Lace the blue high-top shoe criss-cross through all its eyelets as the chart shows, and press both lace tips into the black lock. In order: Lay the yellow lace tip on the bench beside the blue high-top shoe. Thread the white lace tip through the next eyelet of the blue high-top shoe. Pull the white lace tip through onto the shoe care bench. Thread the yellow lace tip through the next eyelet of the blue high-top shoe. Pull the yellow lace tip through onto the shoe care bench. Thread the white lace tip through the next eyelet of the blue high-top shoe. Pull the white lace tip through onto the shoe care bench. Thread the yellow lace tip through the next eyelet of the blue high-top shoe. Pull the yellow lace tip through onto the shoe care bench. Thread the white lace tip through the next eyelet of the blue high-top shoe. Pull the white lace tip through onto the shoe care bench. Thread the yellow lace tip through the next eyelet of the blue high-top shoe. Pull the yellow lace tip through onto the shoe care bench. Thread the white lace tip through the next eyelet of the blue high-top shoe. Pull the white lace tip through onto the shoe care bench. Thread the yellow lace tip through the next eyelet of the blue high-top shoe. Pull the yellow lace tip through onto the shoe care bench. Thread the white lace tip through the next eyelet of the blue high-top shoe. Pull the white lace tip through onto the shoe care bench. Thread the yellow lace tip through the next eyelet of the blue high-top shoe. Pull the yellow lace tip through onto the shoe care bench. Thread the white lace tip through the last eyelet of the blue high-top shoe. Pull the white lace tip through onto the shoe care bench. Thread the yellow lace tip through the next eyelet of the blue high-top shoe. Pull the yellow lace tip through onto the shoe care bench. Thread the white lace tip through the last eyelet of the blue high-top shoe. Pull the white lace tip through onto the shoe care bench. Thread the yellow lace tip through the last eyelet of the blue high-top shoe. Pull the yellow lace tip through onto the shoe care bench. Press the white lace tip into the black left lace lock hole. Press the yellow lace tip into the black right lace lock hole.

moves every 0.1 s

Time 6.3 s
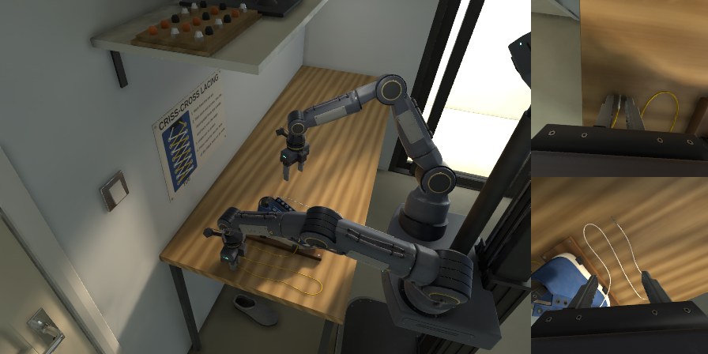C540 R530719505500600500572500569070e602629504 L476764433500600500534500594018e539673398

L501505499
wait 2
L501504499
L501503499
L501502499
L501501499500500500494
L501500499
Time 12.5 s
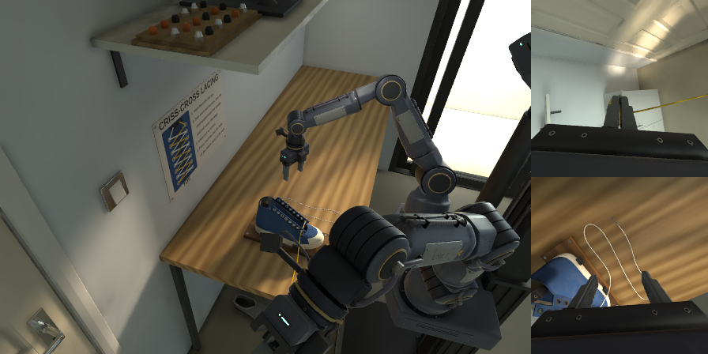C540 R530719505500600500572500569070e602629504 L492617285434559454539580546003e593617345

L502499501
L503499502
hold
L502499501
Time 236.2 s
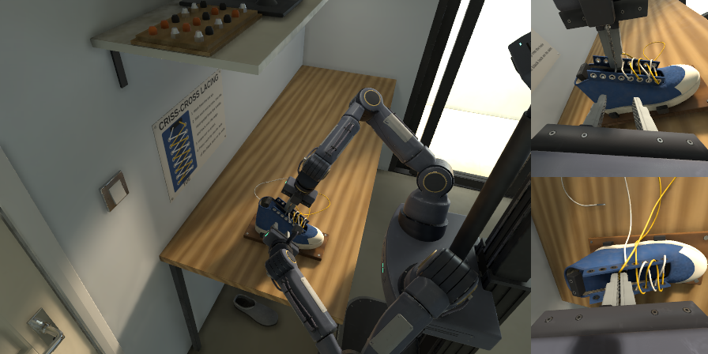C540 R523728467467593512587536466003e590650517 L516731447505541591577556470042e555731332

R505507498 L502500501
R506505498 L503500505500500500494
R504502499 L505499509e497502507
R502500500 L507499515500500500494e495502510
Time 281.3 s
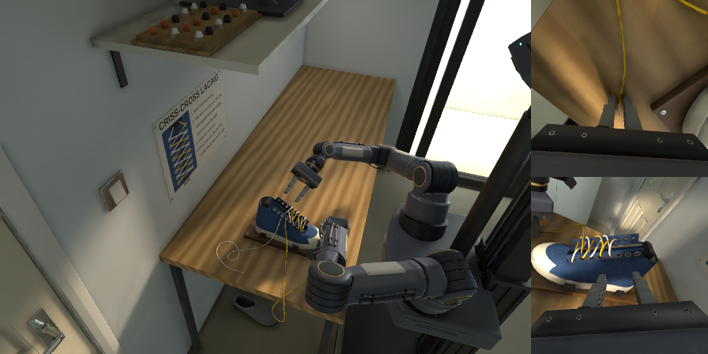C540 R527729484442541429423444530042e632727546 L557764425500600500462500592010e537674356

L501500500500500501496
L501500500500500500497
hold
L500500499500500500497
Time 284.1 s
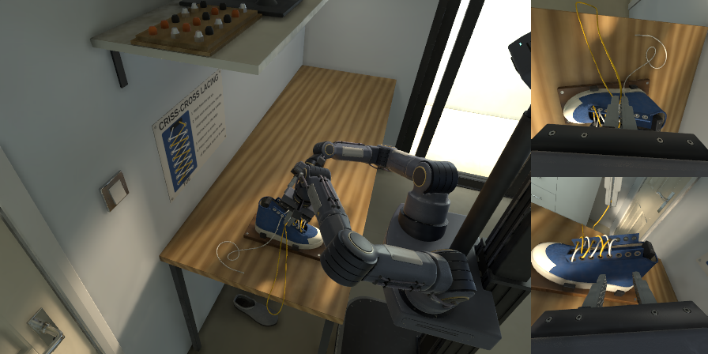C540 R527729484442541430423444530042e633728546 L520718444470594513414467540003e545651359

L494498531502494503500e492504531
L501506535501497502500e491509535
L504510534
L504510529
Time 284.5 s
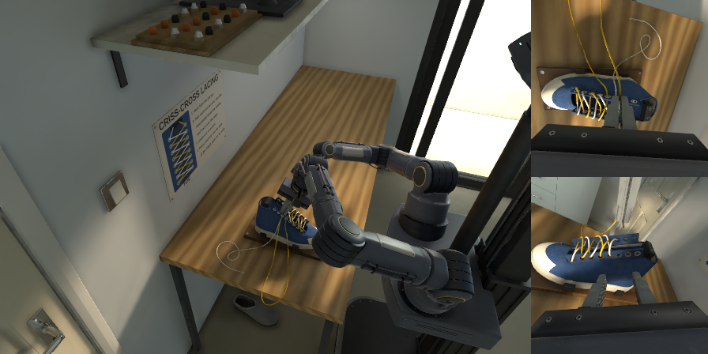C540 R527729484442541430423444530042e633727546 L519720458467593512413464534003e542654373

L503507520
L502504511
L501502505
hold
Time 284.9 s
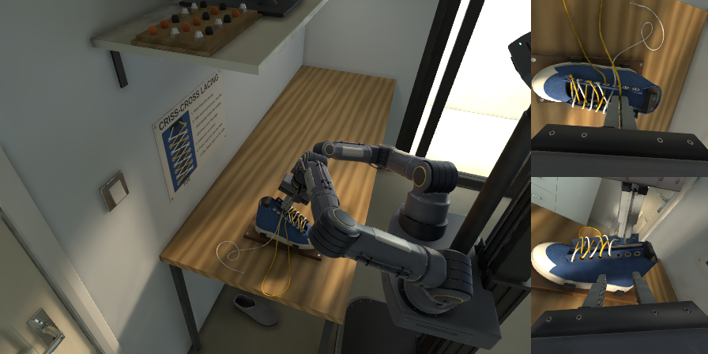C540 R527729484442541429423444530042e633727546 L519722464466593513413464534003e542655379

hold
hold
hold
hold
R500499499500500500494
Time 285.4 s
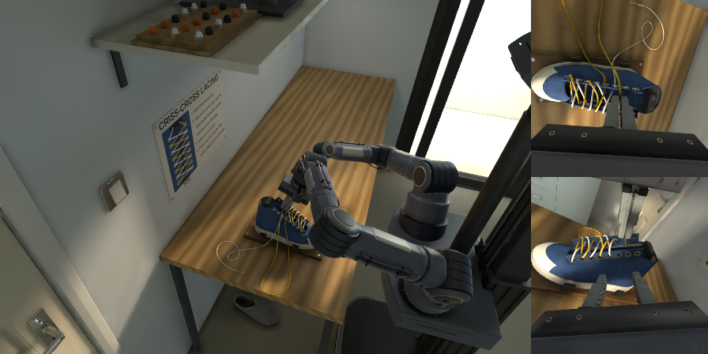C540 R527729484442541429423444530042e633727546 L519722464467593513413464534003e542655379

L500501499
L498504499
L496507500
R501499499500500500494 L497508500
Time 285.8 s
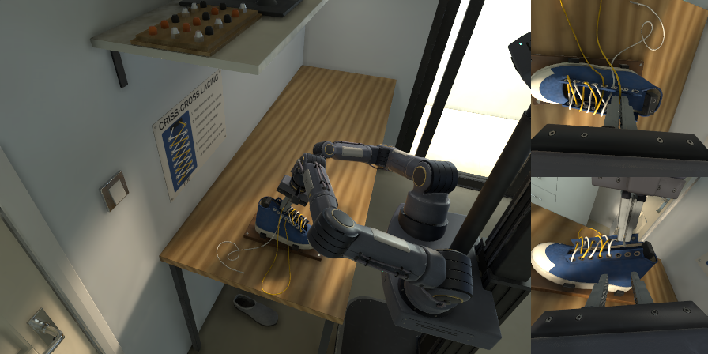C540 R527729484442541429423444530030e632727546 L518724464467593513413464534003e541656379

L499509500
R501499499500500500494 L502508499
L504507498
R501500499500500500494 L505505497e498505499
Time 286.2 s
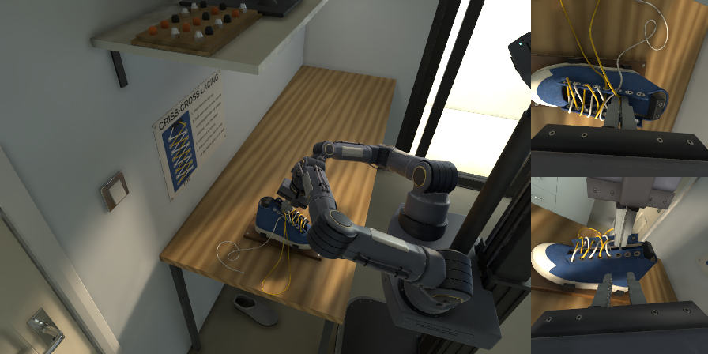C540 R527728484442541429423444530018e632727546 L519728464466593513413464534003e541658380

R500500498 L504503497
R499499494500500500495
R497499490
R495499485e489500497 L501499500
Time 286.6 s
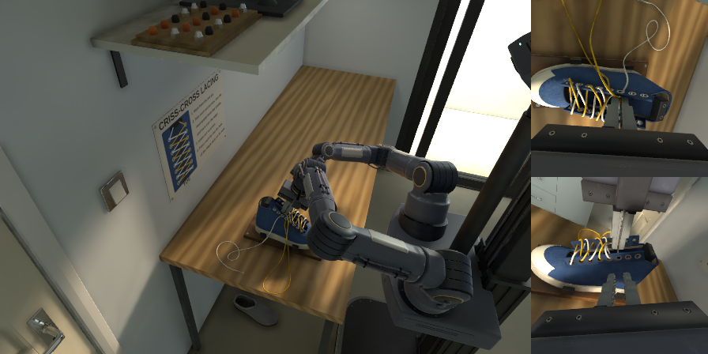C540 R526729482442541429423444530013e631727546 L519728464467593513413464534003e540658379

R493499481e487502496 L502499502
R494499482500499500500 L503499504
R496499485 L504499506
R497499490 L504499507
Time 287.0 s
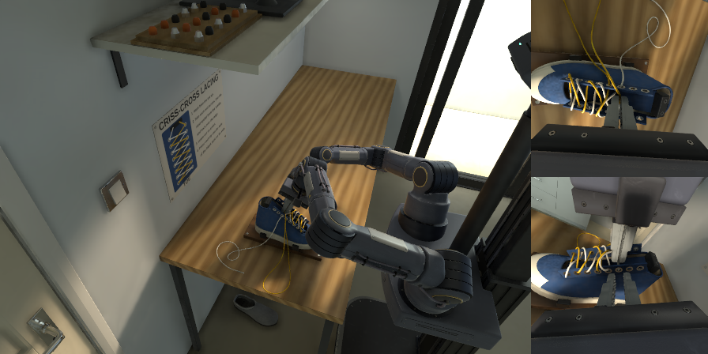C540 R523729475443541429422444530013e626727545 L520728466467593513413464534003e540658381

R498499493 L503500507
L503500505
L502499503
R501499499
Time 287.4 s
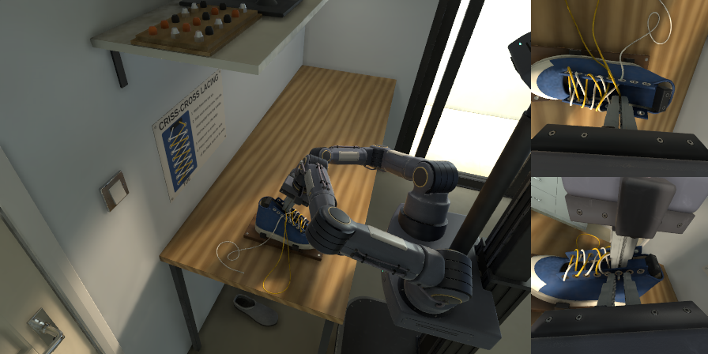C540 R523729474443541429422444530013e625727545 L521728468466593513413464534003e541659384

L501499500
hold
R501499499500500500496
hold
R501499499500500500496
hold
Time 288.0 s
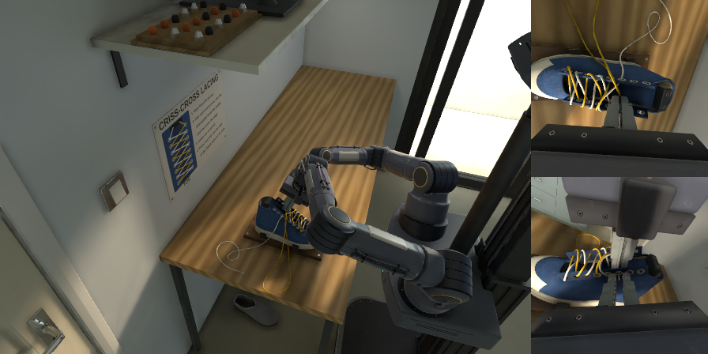C540 R523729474443541429422444530007e625727545 L521728468467593513413464534003e541659384

R501499499500500500497
R501499499500500500497
hold
hold
hold
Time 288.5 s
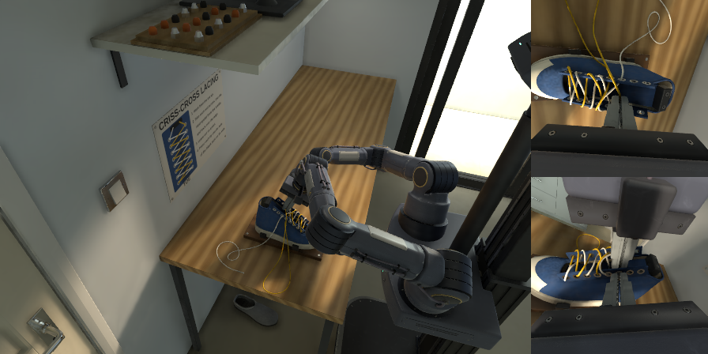C540 R523728474443541429422445530003e625727545 L521728468466593513413464534003e541659384

hold
hold
R500499499501500501497
hold
R500499499500500500500
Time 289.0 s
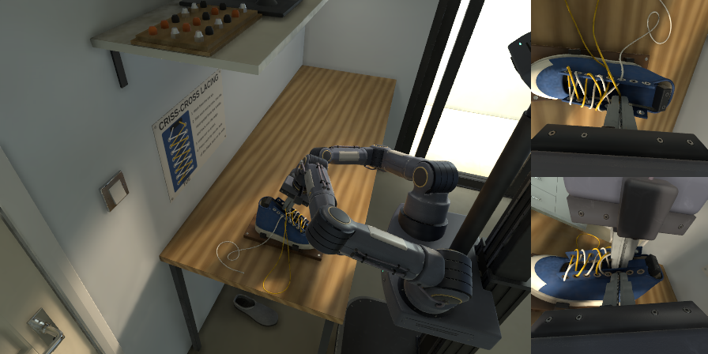C540 R523728474443541429423444529002e625727545 L521728468466593513413464534003e541659384

R501499499500500500504
L501500499500500500510
hold
hold
hold
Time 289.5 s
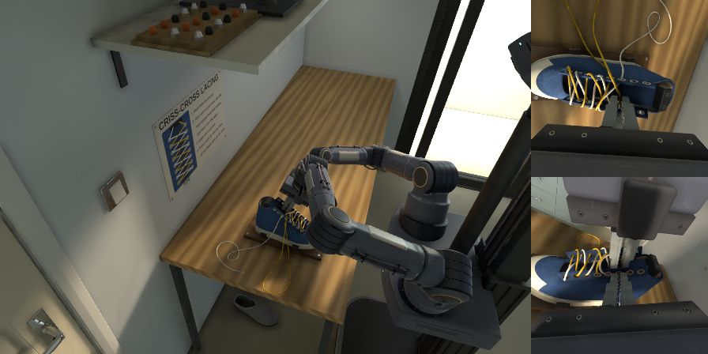C540 R523728474443541429423444530003e625727545 L521728468466593513413464534012e541659384

L501499499
hold
R501500500 L500498497
R502500502 L500498495
R503499506 L499497491
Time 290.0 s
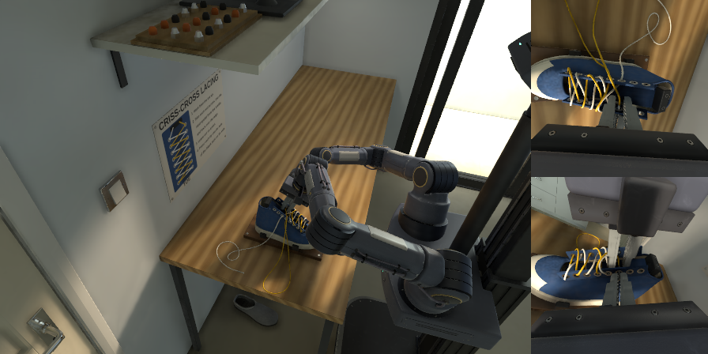C540 R523729475443541429423444530003e626727545 L521728468466593513413464534013e541658383

R505498511 L498497488
R508495517502501498500 L498496488
R512490522503502496500e511487508 L499497490
R516483528506502493500e511476512 L500497493
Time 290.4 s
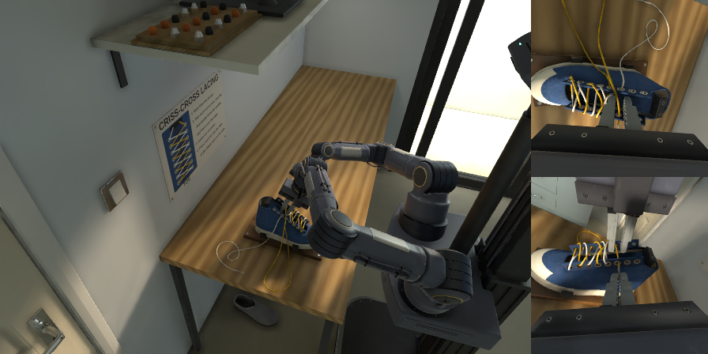C540 R526727481443544431422445530003e630724547 L520727464466593513413464534013e541657379

R519476533508503491500
R521471535510504489500 L500499498
R524467538511504487500
R524465538512504487500e511446510
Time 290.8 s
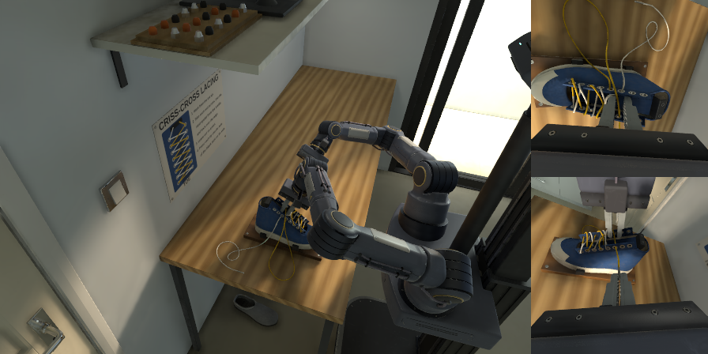C540 R535716496448561440416454527003e636706553 L520727463467593513413464534013e541657378

R524465538512505487500e510449506
R523466536511505487500e509451502
R523466537511504487500e507452499
R524465538512504487500e505453496
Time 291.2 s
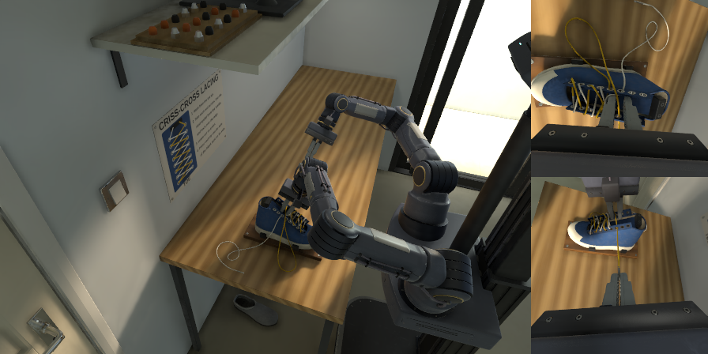C540 R544702512457578454410466527003e640685555 L520727463466593513413464534013e541657378

R524465538512504487500e505456494
R524465537512504487500e503457492 Le498504500
R525464538512504487500e501457489
R525465538512505487500e503454485
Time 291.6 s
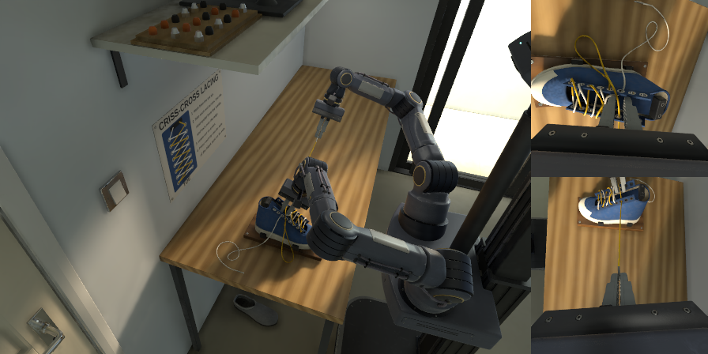C540 R554688528470591470406478528003e642668552 L520727463467593513413464534013e540658378

R524466537511505487500e505446478
R524465537511505487500e504441472
R525464538512504487500e500444468
R525464538512504488500e497452467
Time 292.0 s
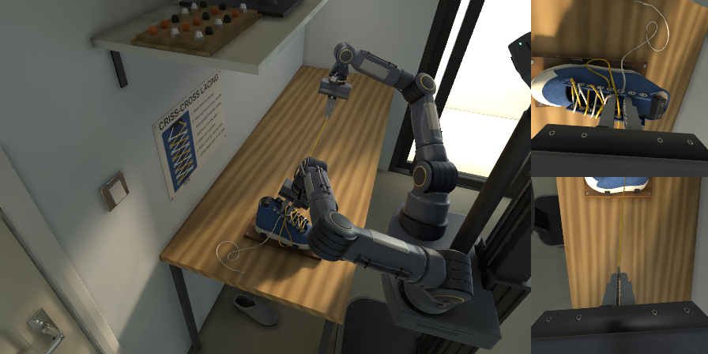C540 R564674544487598487406491532003e644645541 L520727463466593513413464534013e540658378

R525465537513504490500e495461469
R526464538514504494500e499466470
R526466538514503498500e505471471
R527465540515502502500e511475473
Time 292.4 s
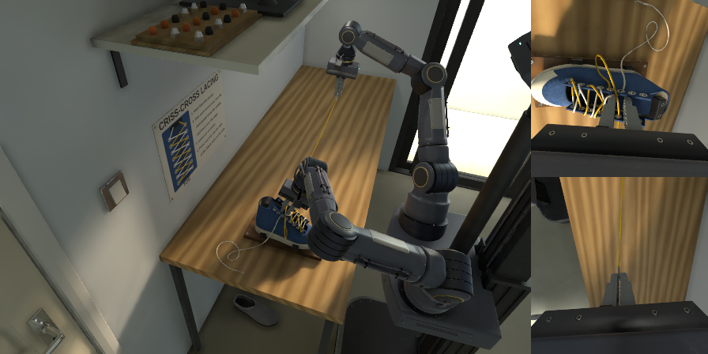C540 R575660560496600505407494536003e644630528 L520727463467593513413464534013e540658378

R527466539516500506500e517482479
R527466539516500507500 L501498498
R526469537515500506500 L502496497
R523472534512500505500 L505492496
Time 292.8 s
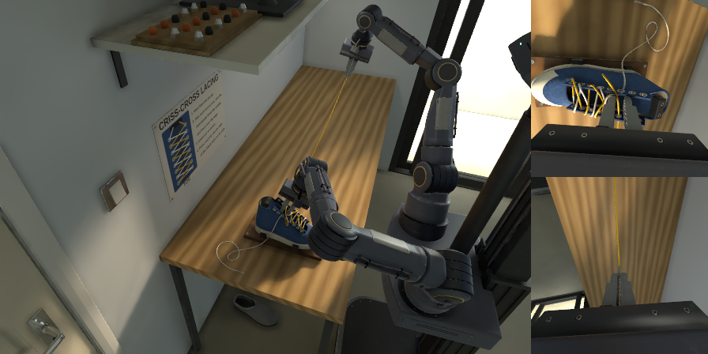C540 R586646576488596526408479533003e651624521 L520726463466593513413464534013e541657378

R520475530509500504500 L508488495
R517478525 L510485496
R513483520502500501500 L510485496
R509489514 L509487497
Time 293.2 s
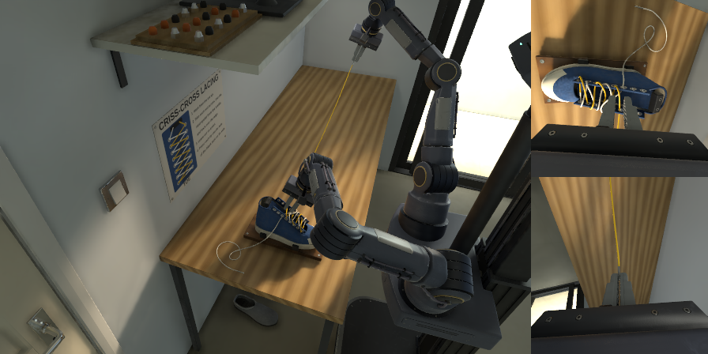C540 R592638586484593533409473531003e650625522 L523722462466593513413464533013e542654376

R507492508 L506490497
R505495503 L504494498
R502497500
hold
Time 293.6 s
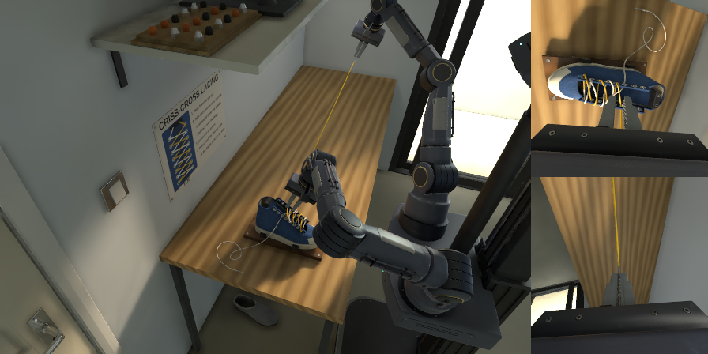C540 R594635590484593533409473531003e647626524 L525719461466593513413464534013e543652376

hold
hold
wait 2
R501498497
hold
